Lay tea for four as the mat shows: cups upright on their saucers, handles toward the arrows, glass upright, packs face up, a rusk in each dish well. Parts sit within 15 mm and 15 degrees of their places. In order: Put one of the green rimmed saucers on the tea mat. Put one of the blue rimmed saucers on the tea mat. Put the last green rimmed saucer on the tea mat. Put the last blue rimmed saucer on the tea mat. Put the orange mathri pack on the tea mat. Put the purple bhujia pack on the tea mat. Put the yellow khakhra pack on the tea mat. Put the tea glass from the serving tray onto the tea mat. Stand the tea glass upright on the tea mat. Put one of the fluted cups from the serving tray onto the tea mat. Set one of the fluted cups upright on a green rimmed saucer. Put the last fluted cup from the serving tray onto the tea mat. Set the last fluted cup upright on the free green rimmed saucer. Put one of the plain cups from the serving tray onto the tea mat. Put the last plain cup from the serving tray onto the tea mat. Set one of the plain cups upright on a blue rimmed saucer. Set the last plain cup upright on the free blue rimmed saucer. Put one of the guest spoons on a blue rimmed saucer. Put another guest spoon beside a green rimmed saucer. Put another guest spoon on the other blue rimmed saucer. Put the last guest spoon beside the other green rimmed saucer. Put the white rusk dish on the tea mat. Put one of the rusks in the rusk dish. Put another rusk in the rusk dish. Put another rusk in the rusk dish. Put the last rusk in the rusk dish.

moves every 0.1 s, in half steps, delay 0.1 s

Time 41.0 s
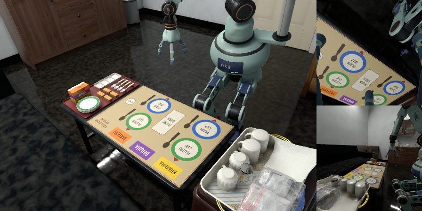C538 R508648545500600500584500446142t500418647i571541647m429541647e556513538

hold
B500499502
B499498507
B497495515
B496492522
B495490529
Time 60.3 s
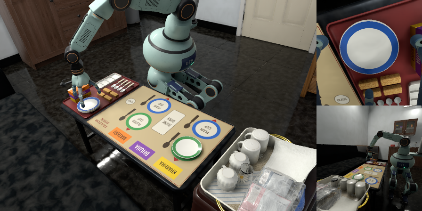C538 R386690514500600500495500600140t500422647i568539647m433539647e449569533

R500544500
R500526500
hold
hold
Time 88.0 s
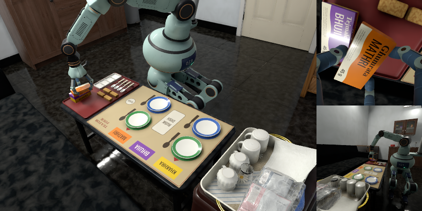C538 R386681519500600500544500410070t500454647i536521646m465521646e450561536

R578516398500554498500
R578514396498554500500
R578516396498554498500i494496499m505496499
R576514396498554498500
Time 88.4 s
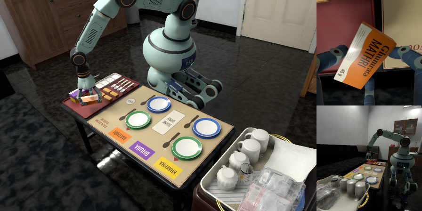C538 R402684499500600501510501401070t500454647i536521646m465521646e461562522

R574514398498552498500
R576514396498554500500
R578516396500554500500
R578516398500552498500
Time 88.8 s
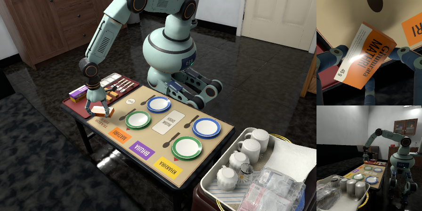C538 R421688473499600501465501406068t500454647i534522646m466521646e473566510

R575516400498552498500i497494499
R563524415498544498500
R547534438498534498500
R524536465498520500500
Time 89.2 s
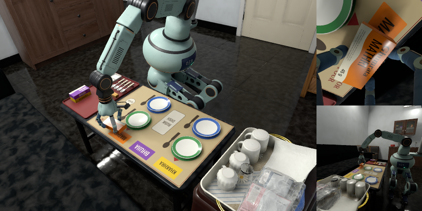C538 R435694454500600501436501423068t500454647i534521646m466522646e481575502

R508534488
R500520500m503495499
R498506500
hold
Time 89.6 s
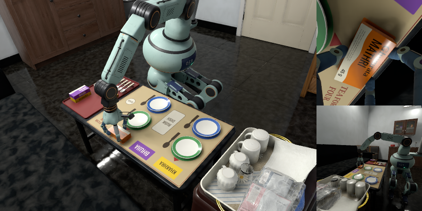C538 R436698453500600500434500425068t500454647i534521646m466521646e481579501

hold
Rt500506499i498496499m502496499
Rt500502500i499499500m501499500
Rt500499500i501501500m499501500
Rt500497500i503502500m497502500
Rt500495500i505502500m495502500
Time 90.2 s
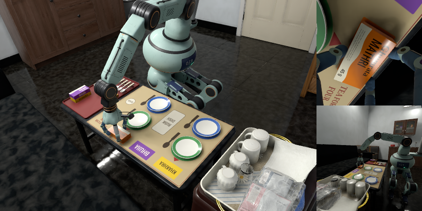C538 R435698453500600500434500425072t500452647i535522646m465523646e481579501

Rt500488500i514507500m486507500
Rt500492500i512505500m488505501
Rt500497500
R500496500
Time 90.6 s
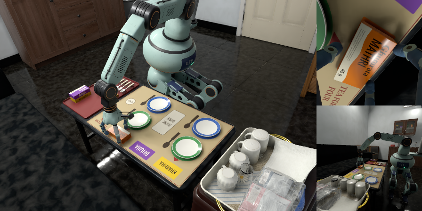C538 R435698453500600500434500425095t500442647i547527647m454528647e481579501

R498478502
R494458511500496500500
R473452538500480500500
R449458567500466500500
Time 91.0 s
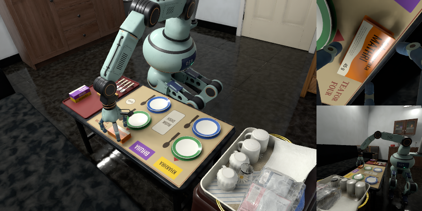C538 R434692455500600500437500423096t500443647i548528646m452528647e480571504

R435466586502456500500
R430474593502452500500
R428476595502450500500
R428478595502450502500
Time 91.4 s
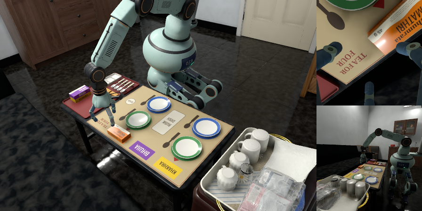C538 R420685474500600500466500406096t500443647i548528646m452528647e471563513

R429480597500450502500
R429484597502450500500
R427488597502450500500
R428492595502450502500
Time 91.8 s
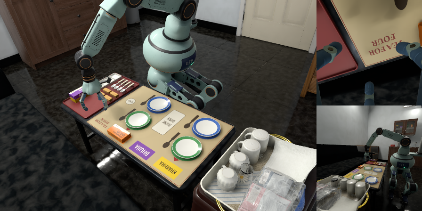C538 R404681495501600500504500400096t500443647i548528646m452528647e460559524

R429494597502450502500
R429498597502450502500
R427500597500450502500
R428502595500450500500
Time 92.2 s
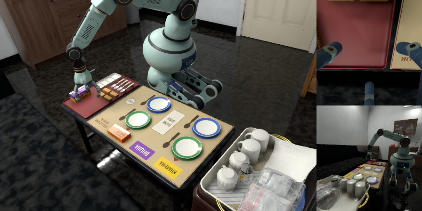C538 R388680517500600500541500409096t500443647i548528646m452528647e450561537

R432502590502452500500
R440504581502458502500
R455502561500470502500
R469502542500480502500
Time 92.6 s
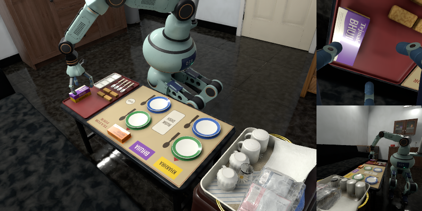C538 R374681536501600500569499428096t500443647i548528646m452528647e442566548

R483500519500488502500
R495500505
hold
hold
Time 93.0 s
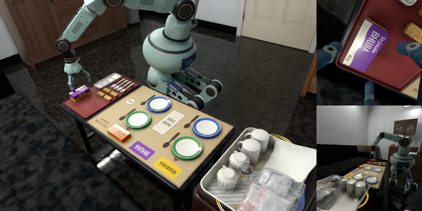C538 R371681539500600500575500433096t500443647i548528646m452528647e441567550

R500528500502502500500
R500552500
R500556500
R500544500
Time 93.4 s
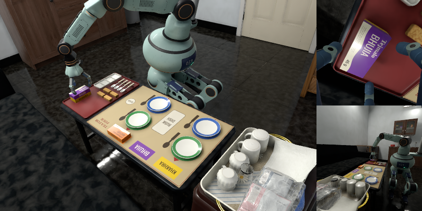C538 R371688540500600501574500433096t500443647i548528646m452528647e439573550

R500524500
hold
hold
Rt500506500i494497501m504497500
Rt500512500i489494501m510494500
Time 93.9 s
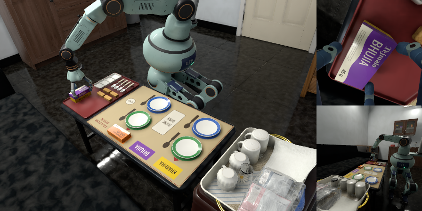C538 R371692540500600501574500433094t500445647i548527647m453528647e438575550

Rt500511500i489494500
Rt500511500i490494500m510494500
Rt500500499m510494500
Ri501500499m510493499
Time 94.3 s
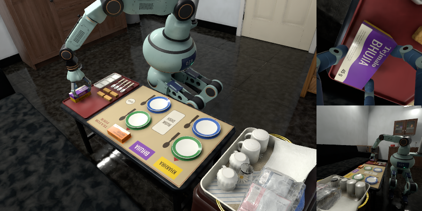C538 R371692540500600501574500433073t500454647i538523647m462523647e438575550

Rt500505499i497497499m501498499
Rt500511499i494495498m500498499
hold
Rt500509499m502496499
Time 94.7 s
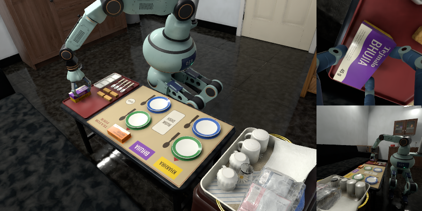C538 R371692540500600501574500433070t500454647i535522646m465521647e438575550

Rt500507499i496493499
hold
hold
R504476497500502500500
R510454488500506500500i497493499m501495499
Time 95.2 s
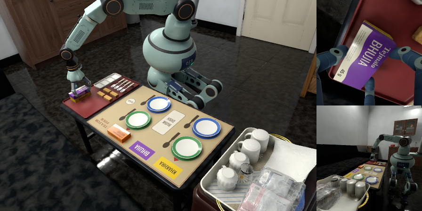C538 R371691539500600501574500432069t500454647i535522646m465521646e439574549

R535456459500516500500
R562470427500528500500
R574482409500534500500
R580490404498538498500
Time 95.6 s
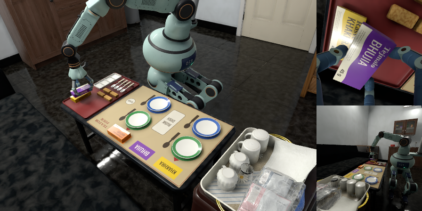C538 R385683523500600501557501418069t500454647i535522646m465521646e447563540

R581492403498538498500
R581492401500538498500
R583492399500538498500
R581494401498538498500
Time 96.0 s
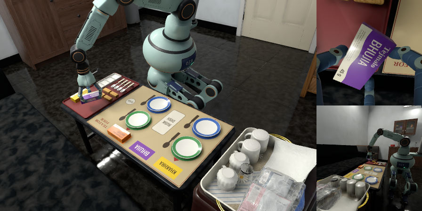C538 R403681501500600500530500405069t500454647i535522646m465521646e459558526

R581498403498538498500i497493499m500495500
R581500401500538498500
R581500403500538498500
R583502403500540498500
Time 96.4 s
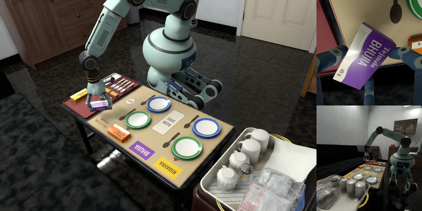C538 R421681479500600501501501400069t500453647i535521646m465520646e472558515

R581506401498540500500
R579508402498538500500
R581508403498538498500
R583510401500538498500
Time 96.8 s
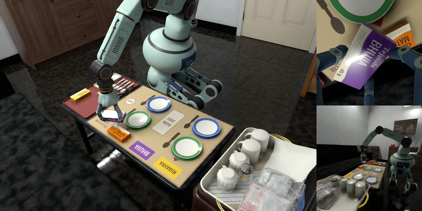C538 R439683457500600500472500404069t500453647i535521646m465520646e484562505

R580512404500538498500
R581514401498538498500
R581514401498538498500
R576516408498538498500
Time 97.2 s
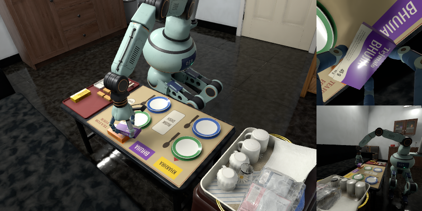C538 R455686438500600501449501414069t500453647i535521646m465520646e493572497

R562536427498530498500
R542554451500520500500
R520552474500510500500
R504540491
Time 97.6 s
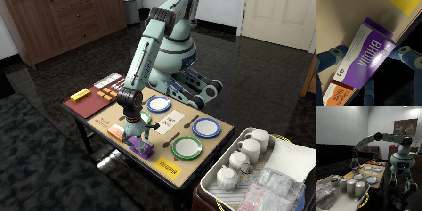C538 R465695427500600501435501424069t500453647i535521646m465520646e497587493

R500520500
R500506500
hold
hold
Rt500506500i498495500m500497500
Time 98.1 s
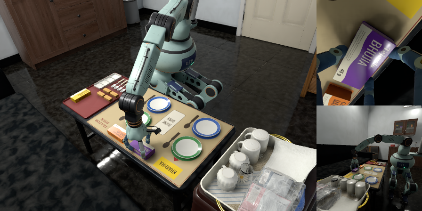C538 R465698427500600500435501424070t500453647i535521646m465520646e497589493

Rt500502500i499498500m500499500
Rt500499500i501501500m499501500
Rt500497500i503502500m497502500
Rt500495500i505502500m495502500
Rt500488500i513506500m486507500
Rt500493500m489506500
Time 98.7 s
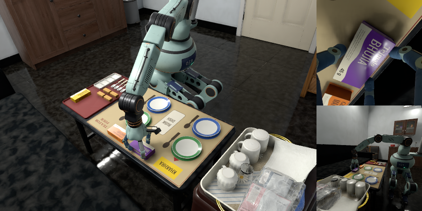C538 R465698427500600500435500424083t500446647i541524647m459523647e497589493

Rt500498500i508504500
R500496500i503501500
R498478502
R492458510500498500500
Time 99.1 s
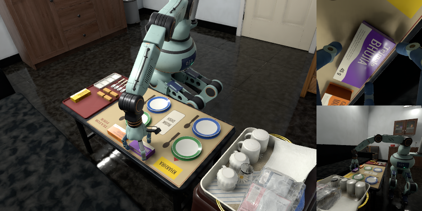C538 R465697427500600500435501424096t500444647i548528647m452527647e497587493

R470456534500488500500
R447466563500476500500
R430476582500468500500
R425484589500464500500
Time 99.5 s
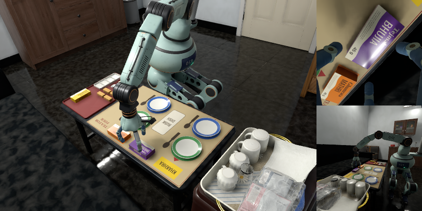C538 R456689436501600500445500416096t500444647i548528647m452527646e493573497

R424488592500464502500
R424486592502464502500
R424488592502464502500
R424490592502464500500
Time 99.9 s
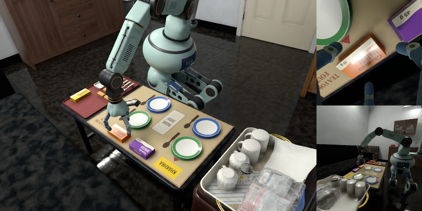C538 R440685457500600500470500405096t500444647i548528647m452527646e483564505

R424490594502462500500
R424492592500464502500
R424494592500464502500
R424496592502464502500
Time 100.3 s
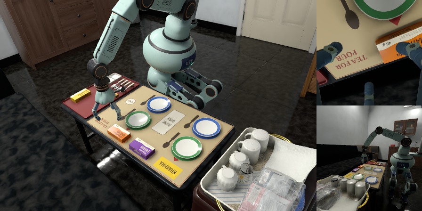C538 R423684477501600499498499400096t500444647i548528647m452527646e472559514

R423498590502464502500
R424500592502464502500
R424502594502464502500
R422504594500464502500
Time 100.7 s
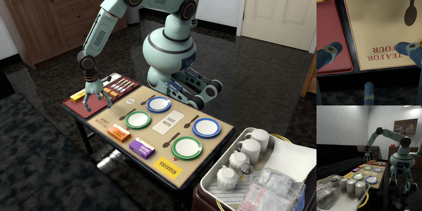C538 R404683500501600500529500404096t500444647i548528647m452527646e460559524

R424504592500464500500
R424506592502462500500
R422506592502464502500
R424508592500464502500
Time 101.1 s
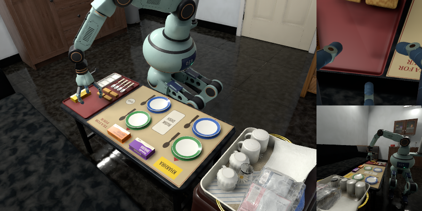C538 R389684518501600500552499414096t500444647i548528647m452527646e449563537

R428506585500466502500
R437506575500470502500
R452504558500478502500
R469504538502486502500
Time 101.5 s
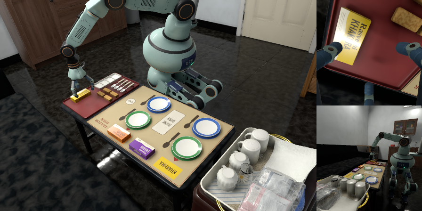C538 R373686537501600499572499430096t500444647i548528647m452527646e441569548

R485502519502492502500
hold
R498498500
hold
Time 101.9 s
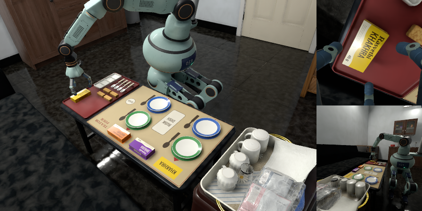C538 R371686540500600500574500433096t500444647i548528647m452527646e440571550

R500504498
R499528496
R497550496500502500500
R498554498
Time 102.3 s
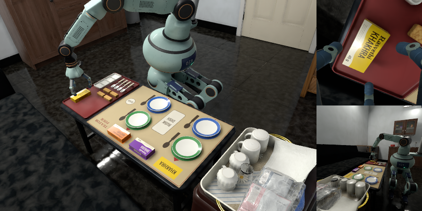C538 R371692539500600500574500432096t500444647i548528647m452527646e438575549

R498544498
R500526500
hold
hold
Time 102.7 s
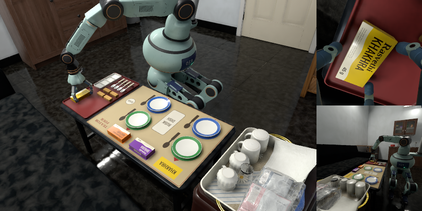C538 R370698539500600500574500432096t500444647i548528647m452527646e437580549

hold
Rt500512500i490494500m511494500
hold
Rt500510499i490494500m511494500
